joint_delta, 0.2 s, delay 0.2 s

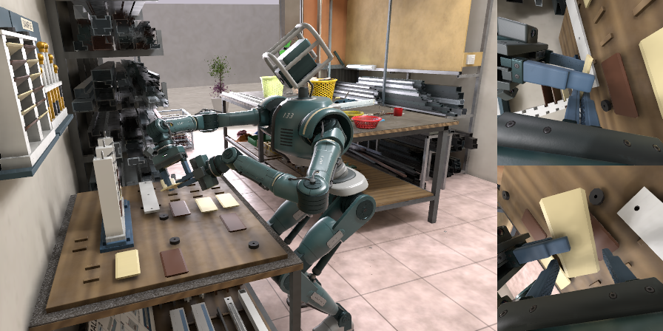R joints 90 3 -82 48 -67 87 -10, 538 62 104, -23 44 -87, 77 -46 -44, 74. L joints 59 49 -63 121 -147 51 121, 543 100 116, 78 -45 -44, -24 43 -87, 4. Torso joints 180. Base. Camera 704 1266 532, -31 -90 -30, -94 34 -3

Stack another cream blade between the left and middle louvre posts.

R527528504532501529496496 L496502506491497499506496 B500500500
